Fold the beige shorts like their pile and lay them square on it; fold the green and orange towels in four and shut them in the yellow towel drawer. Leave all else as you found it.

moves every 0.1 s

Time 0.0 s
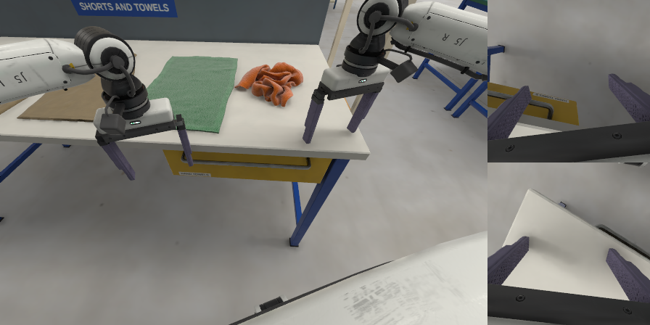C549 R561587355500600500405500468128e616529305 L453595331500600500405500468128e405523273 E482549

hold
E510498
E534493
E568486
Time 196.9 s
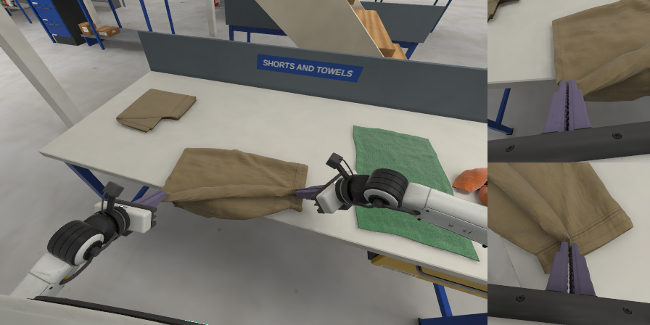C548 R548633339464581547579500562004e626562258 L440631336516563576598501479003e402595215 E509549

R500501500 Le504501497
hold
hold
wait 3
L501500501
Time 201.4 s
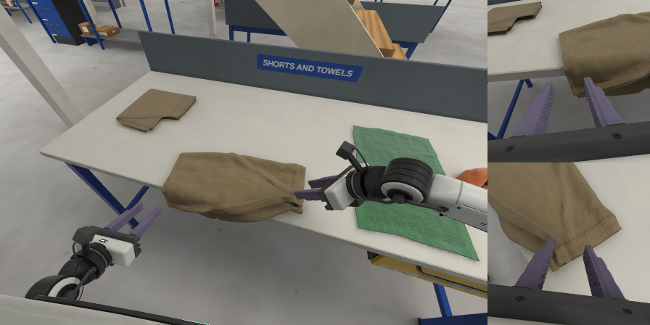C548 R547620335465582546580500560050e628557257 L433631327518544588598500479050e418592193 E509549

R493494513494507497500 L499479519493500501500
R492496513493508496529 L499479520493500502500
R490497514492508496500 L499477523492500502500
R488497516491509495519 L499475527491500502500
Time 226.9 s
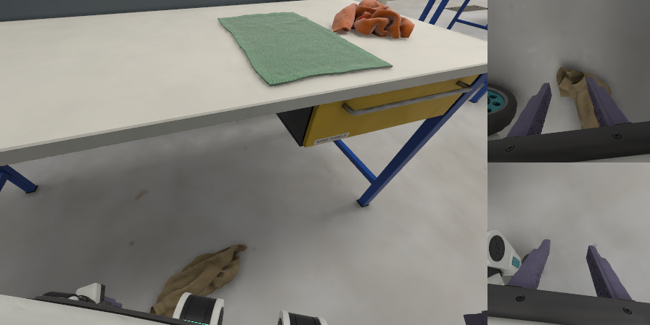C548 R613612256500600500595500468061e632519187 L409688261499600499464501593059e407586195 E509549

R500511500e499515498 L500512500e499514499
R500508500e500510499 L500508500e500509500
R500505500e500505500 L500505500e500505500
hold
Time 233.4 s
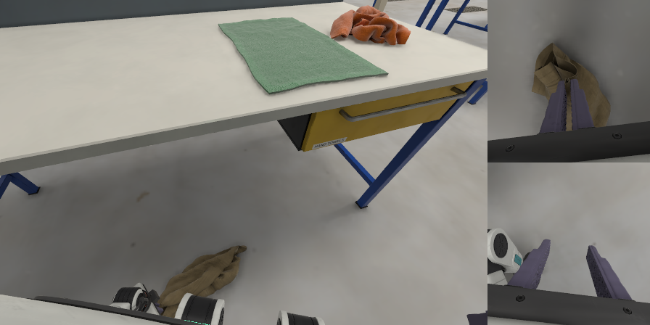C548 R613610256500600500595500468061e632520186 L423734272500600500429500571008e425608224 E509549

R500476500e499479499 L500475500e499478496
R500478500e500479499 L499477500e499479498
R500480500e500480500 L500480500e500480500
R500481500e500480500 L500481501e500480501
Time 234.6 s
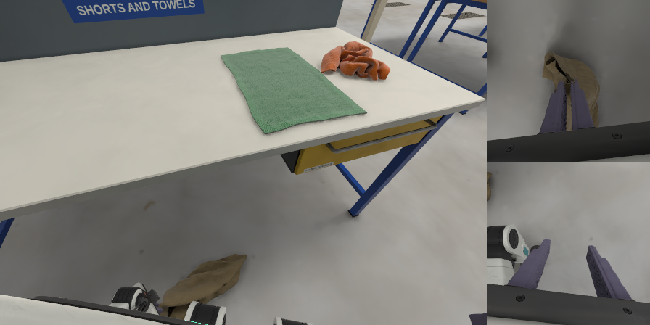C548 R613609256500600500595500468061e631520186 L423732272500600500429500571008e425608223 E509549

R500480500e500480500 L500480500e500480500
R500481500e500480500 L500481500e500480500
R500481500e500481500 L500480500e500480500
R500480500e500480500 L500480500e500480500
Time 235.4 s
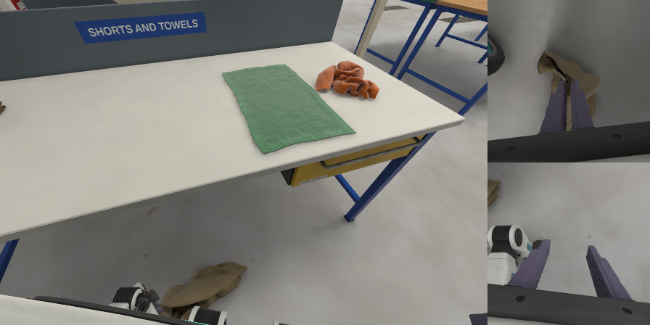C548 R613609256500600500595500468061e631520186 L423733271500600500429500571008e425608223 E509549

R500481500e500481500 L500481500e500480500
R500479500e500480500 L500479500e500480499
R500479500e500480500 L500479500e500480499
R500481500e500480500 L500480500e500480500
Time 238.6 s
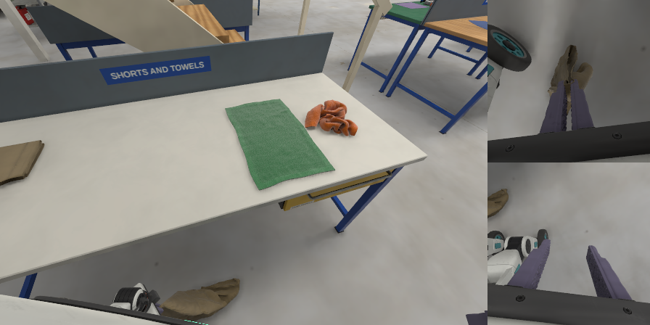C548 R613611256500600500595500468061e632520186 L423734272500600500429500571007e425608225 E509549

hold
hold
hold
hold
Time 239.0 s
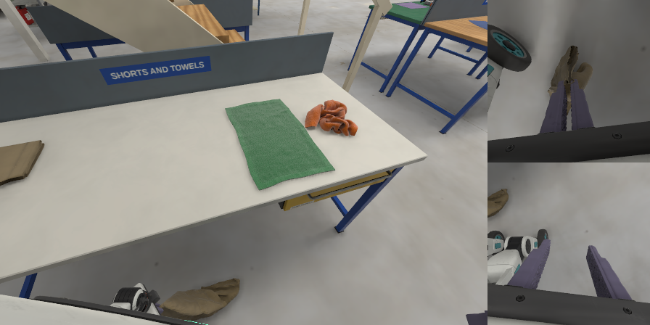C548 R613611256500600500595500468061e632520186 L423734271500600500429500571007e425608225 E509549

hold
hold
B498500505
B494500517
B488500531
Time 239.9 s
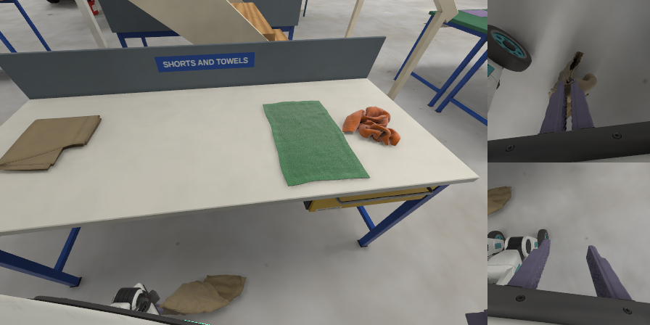C549 R613611256500600500595500468061e631520185 L423734271500600500429500571008e426608228 E509549

B473498573
R500500499 L500499499 B473498574
B474498572
B476498566
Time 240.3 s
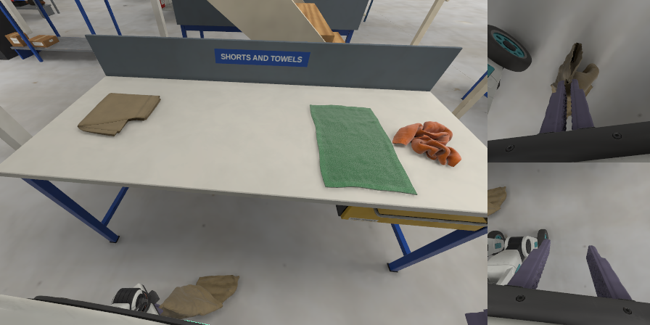C548 R613611256500600500595500468061e632520185 L423734271500600500429500571008e425608228 E509549

B479499558
B482500548
R500500500 B486500537
B492500523
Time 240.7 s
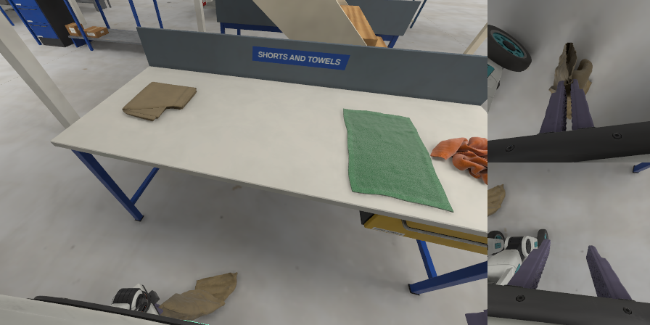C548 R613611256500600500595500468061e632520186 L423734271500600500429500571008e425608226 E509549

R501500499 L501499501 B497500509
hold
hold
hold
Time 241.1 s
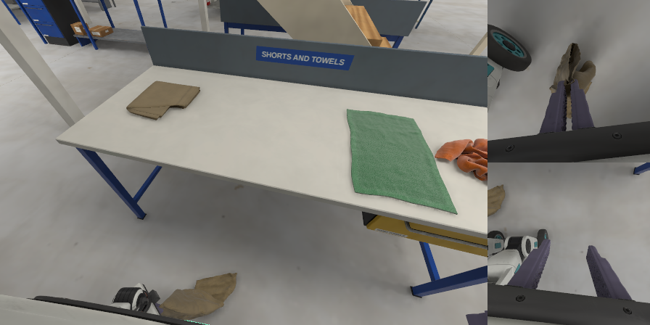C548 R613611256500600500595500468061e632520187 L423734271500600500429500571008e425608224 E509549

hold
R500500501 L500496503500504500500
L500493505500508500500
R500500502501499500500 L500491506500509500500
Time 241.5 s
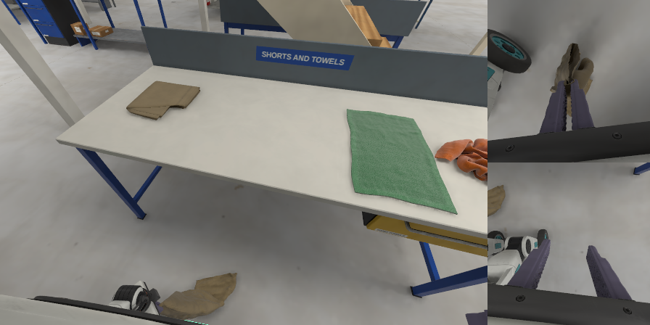C548 R613611256500600501595500469061e632520187 L423732273500600500435500576008e424608224 E509549

R500501502 L501491506500509500500
R500501502 L501491507500509500500
R501500503500499500500 L501491507500509500500
R501500503501499499500 L501491507500509499500
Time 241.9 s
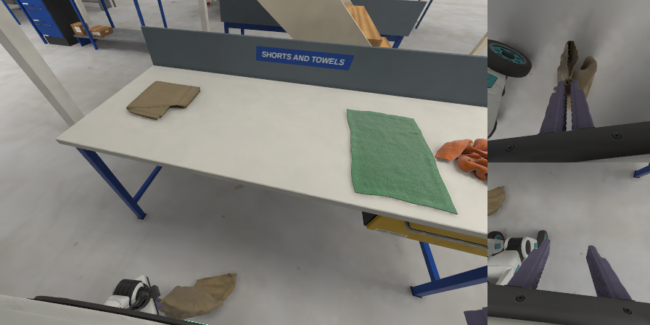C548 R613611257500600501595500470061e632520187 L424729276500600500446500584008e421607224 E509549

R500500502 L501490507500510499500
R500500502501499500500 L501490507500510500500
R500501503 L501490507500510500500
R500501503 L500490507500510500500
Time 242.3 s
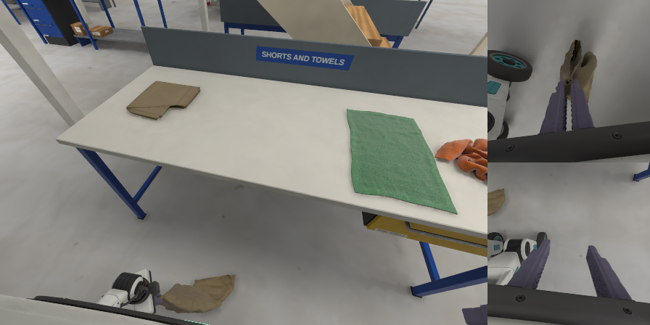C548 R613611258500600503596500471061e632520188 L424724279500600500459500591008e418606224 E509549

R500500502500499500500 L501490507500510500500
R500500503501499500500 L501489508501511500500
R500501503501499499500 L501488508500511500500
R499501503 L501488508500511500500
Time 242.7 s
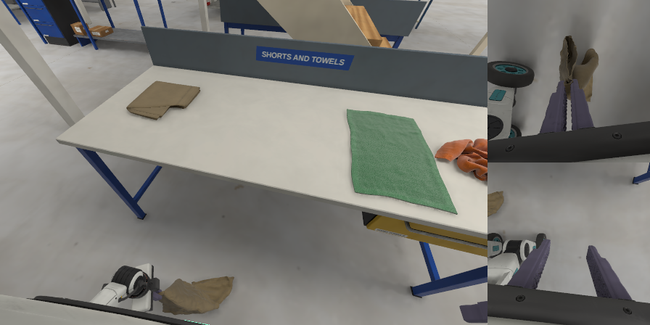C548 R613611260501600504596500472061e633521188 L424720282500600500475500597007e415605225 E509549

R499500503501499500500 L501487509500512499500
R500500503 L501487509500512499500
R500501503501499500500 L501487509500512500500
R500501504 L501486510500513500500
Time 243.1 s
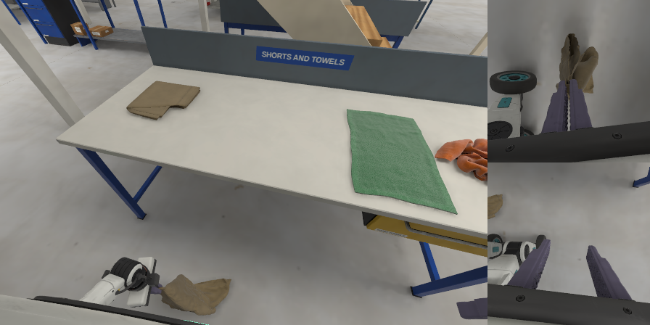C548 R613612261501600505597500474061e633521189 L425714286500600500493500600005e411603227 E509549

R500501504501499500500 L501485510500514500500
R500501504 L502485510500514500490
R499501504501499499500 L502484510500514500500
R499500505501498499500 L502484510500514499500
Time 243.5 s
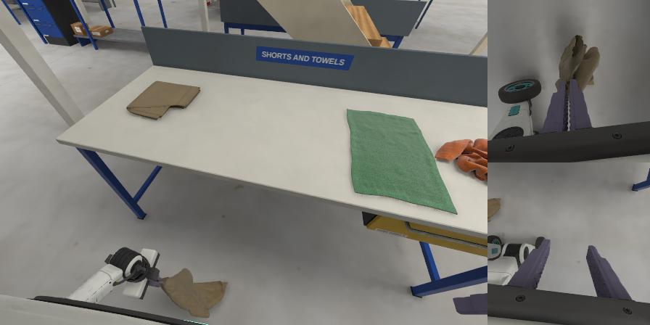C548 R613612263502600506597500475061e634522190 L425708290499600500514500599004e406601229 E509549

R499500505 L501484510500514499500
R500501505501498500500 L501483512500515500500
R500501505502498500500 L502482512501515501500
R499501505502496500500 L501481513502515501500
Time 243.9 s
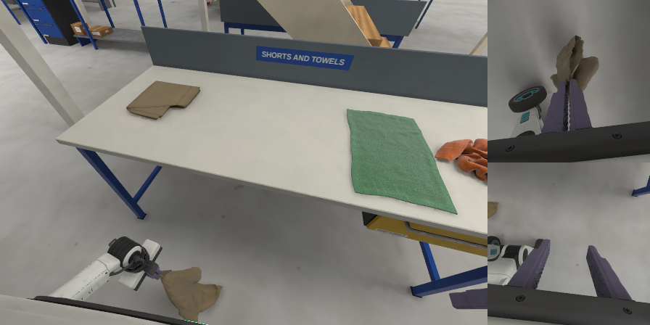C548 R612612265502600508598500478061e635523192 L426700295499600501536499593004e401599233 E509549

R499501506503495500500 L501481513502516501500
R499501507504495500500 L501480514503516502500
R499501506503495500500 L501480514503516502500
R498501507503494500500 L501479515503517502500
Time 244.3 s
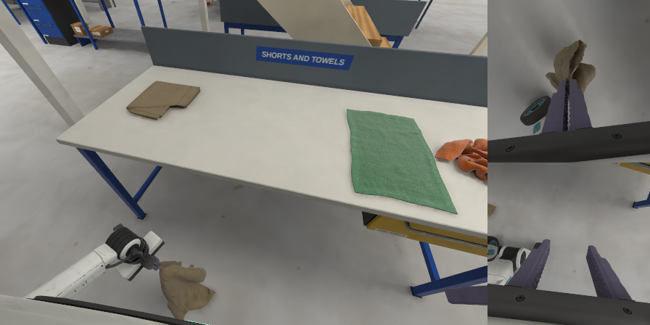C548 R612613268501599513599501486061e635523192 L426692302497600506558497582004e397595236 E509549

R498501508504494500500 L501479516503517502500
R498501508504495500500 L501478516503517502500
R498501507504495499500 L502477517503517502500
R497501508504494500500 L502477516503518502500
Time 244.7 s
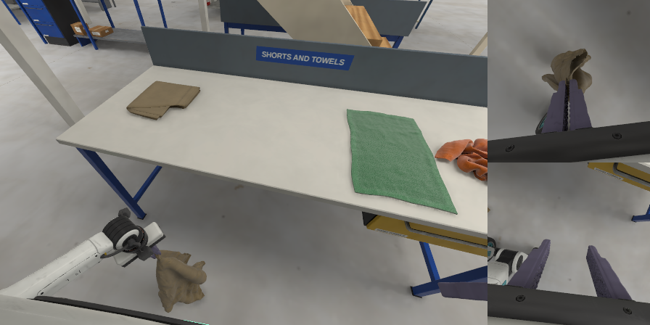C548 R611613271500598519600501495061e635523192 L427683309496599512577496564004e392592240 E509549

R497501508503494500500 L502477516503518502500
R498502508503494500500 L502476516503518502500
R497502509504494500500 L503475516503518502500
R497501509504494500500 L503473516504518502500
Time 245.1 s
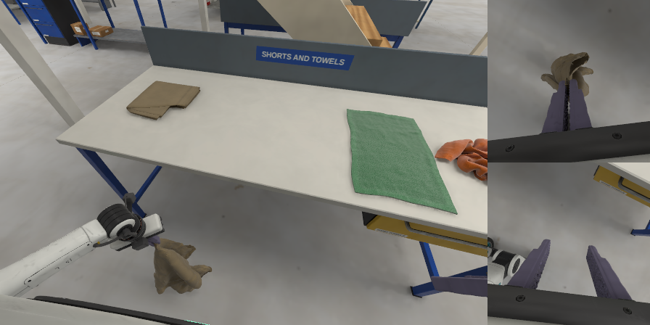C548 R609614275498597524600501504061e635523192 L428672315496598518591496540004e388587245 E509549

R497501508504495500500 L503474514504517502500
R498501505 L502484508502510501500
R499500502501499500500
L500499501
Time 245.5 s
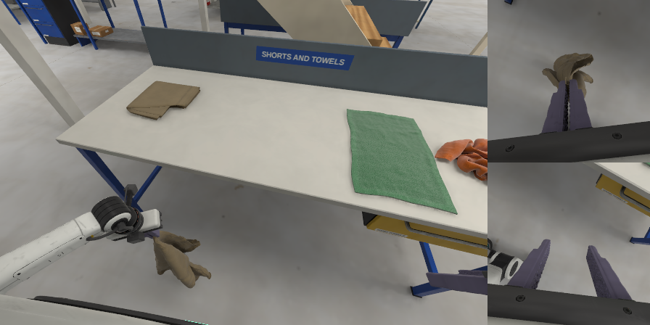C548 R609614277497596526600501508061e635523193 L428667318497598521596497529004e385583247 E509549

hold
hold
L500500500500501501500
R501500500500499500500 L501494502500504501500
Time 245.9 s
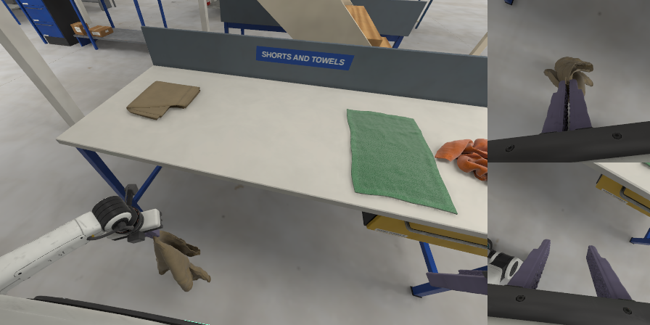C548 R609614277497596526600501508061e635523193 L428666319497598521596498527004e385583247 E509549

R501501503502496499500 L503482508502511501500
R500502506503494499500 L504473512503516502500
R497502507504494500500 L505470512504518502500
R496501509505494501500 L506468513505518501500
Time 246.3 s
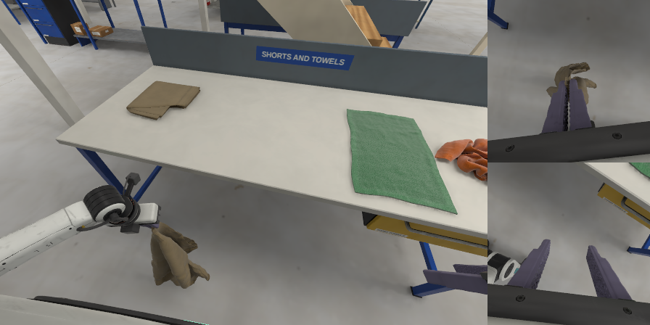C549 R608615280495595531599500517061e635523193 L430655323500597526600499504004e382578250 E509549

R495501510507492502500 L507466513507517498500
R494501510508491503500 L508465513508516496500
R493501510508492504500 L510464512508516496500
R491500511508492504500 L511462512508516496500
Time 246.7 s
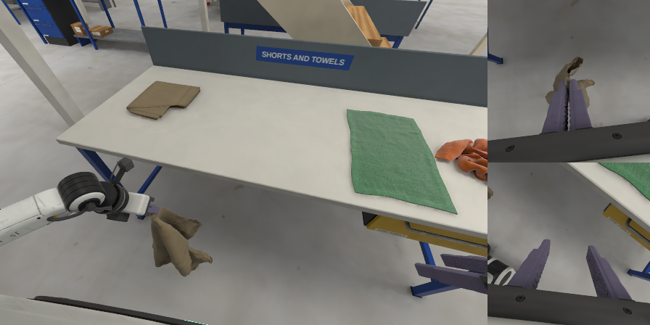C548 R605615284486591540596502529061e635523192 L434640329511593536598496479004e375567251 E509549

R491500511508491503500 L511460512508516496500
R491500510508492503500 L511460512508516496500
R490500510508492504500 L512460511508515496500
R489500510508492504500e501505500 L513459510508515496500
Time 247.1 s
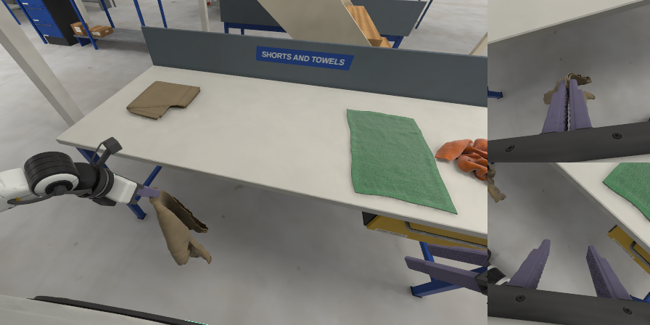C548 R601615289476584548591503541061e635523192 L439623334525587543590495457004e370553252 E509549

R490500510508492503500 L514459509508515496500
R489500509508492503500 L514460508508515496500
R489500507507492503500 L514461507507514496500
R490500507507492503500 L514461506507514497500
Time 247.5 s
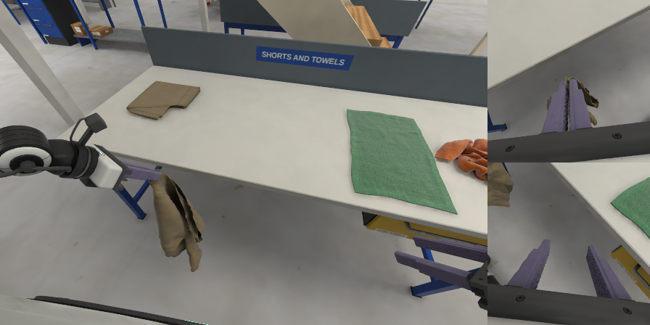C548 R596615292466577554585502552061e636525193 L445605337539580545578496438004e368537253 E509549

R490499507507493503500 L515462505507514497500
R491499506507493503500 L515464504507513496500
R490498505506493504500 L515465503506512495500
R490498505506494504500 L515466501504510496500
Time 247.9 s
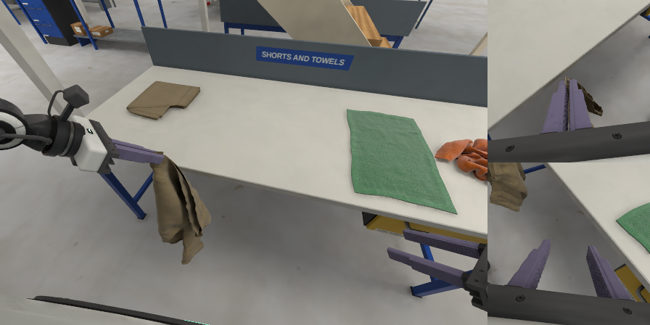C548 R592615295456570557580501561061e636528194 L451590339551574544565499424004e369525253 E509549

R490499505505495504500 L516467499503509496500
R491499504505495504500 L517468498502508495500e497530501
R491498504505495505500 L517469498502507495500e501552506
R490498504505496505500 L517470497502507496500e505553512
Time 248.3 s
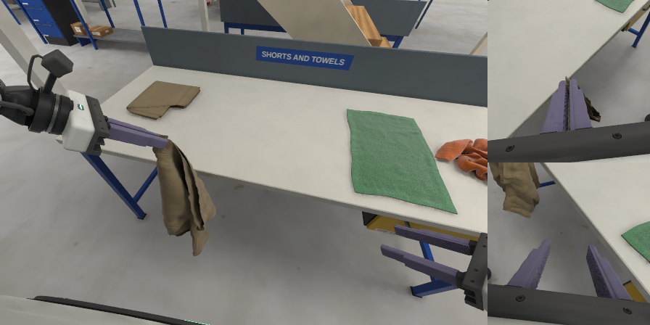C548 R588614297447562558575501566061e637532195 L458576338561569540556498417004e368537254 E509549

R490498504504496504500 L517471497502507496500e508536516
R491498503504496504500 L518471496502507496500
R491498502504496504500 L518472495502507496500
R491498502504496504500 L518472495502506496500
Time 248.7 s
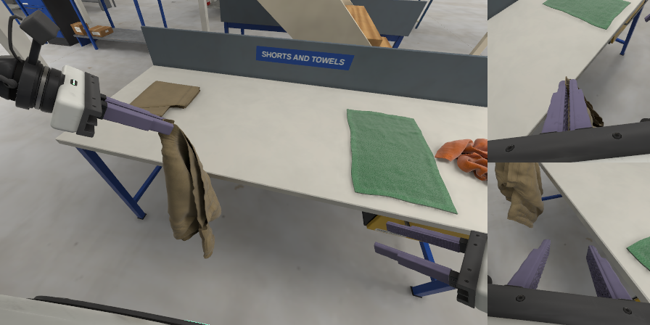C548 R584613298440555558571502571061e637535197 L465564336568565535547498412004e372549261 E509549

R491498503504496504500 L518473495501506496500
R491498503504496504500 L518474494501506496500
R491498502504496504500e503501509 L518475494502506496500
R492498501503496504500e503500510 L518475493502506497500
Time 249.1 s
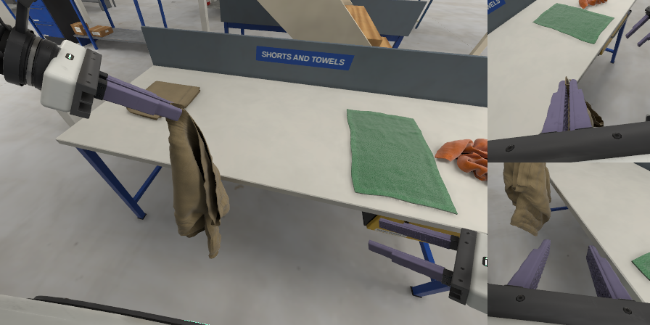C548 R580612299435549558567502574061e638537200 L472554334573561531540498409004e376553270 E509549

R492498501503496504500e503500509 L518475493502506497500
R492498502504497503500e502501509 L518476493501505496500
R492498501504497503500e502501509 L517476493501505496500
R492498501503497503500e502501510 L517477492502505497500
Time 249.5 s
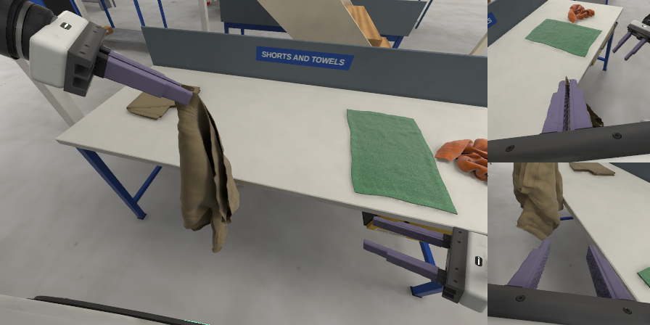C548 R576612300429541557562501578061e639537204 L481542331579556525532498405004e382554279 E509549

R492498501503497503500e502501510 L517477492502505497500
R492497501503497503500e502500511 L518478492502505496500
R492498500503497504500 L517478492501505496500
R492498500503497504500 L517478492501505497500
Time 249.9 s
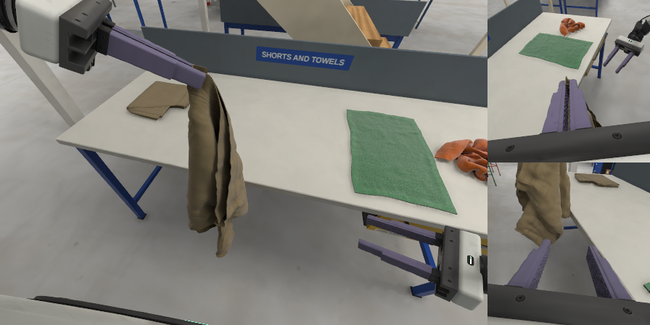C548 R573611300424535555559501581061e640537209 L489533327583553521525499403004e387553287 E509549

R493498501503497503500 L517478492501505497500
R494498501502498502500 L514482493501504497500
R497499500501499501500 L507491496
L501497499501501499500
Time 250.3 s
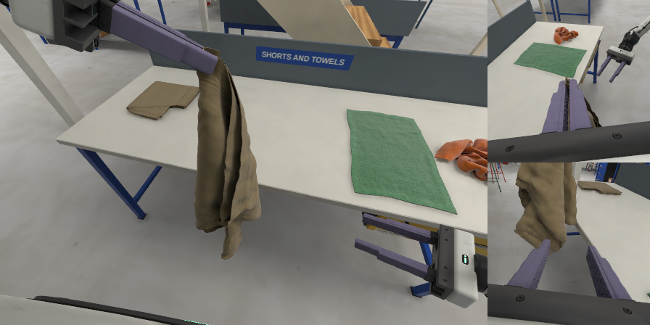C548 R571610300422531554557500582061e641538212 L493528325585550517520500402004e392551292 E509549

R500500500
hold
hold
hold
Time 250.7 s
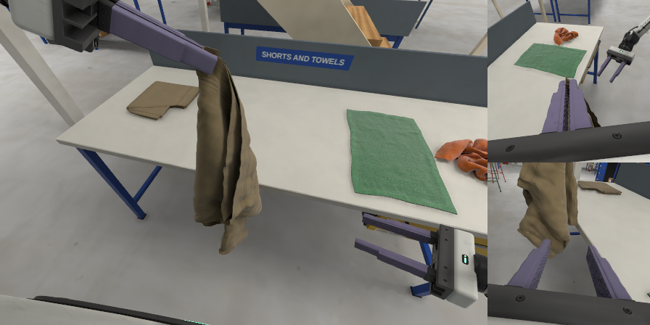C548 R571610301422531554557500582061e641538212 L493527325585550517520500402004e392551292 E509549

hold
hold
hold
hold
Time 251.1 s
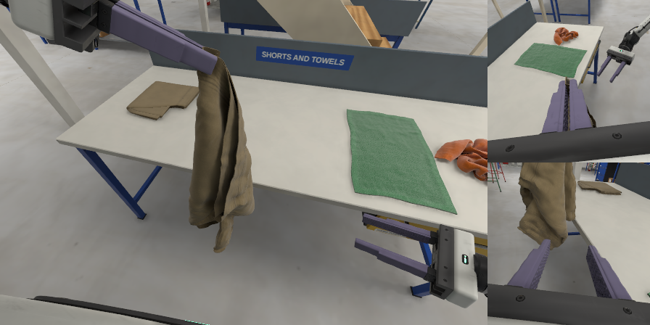C548 R571610301422531554557500582061e641538212 L493528325585550517520500402004e392551292 E509549

hold
hold
hold
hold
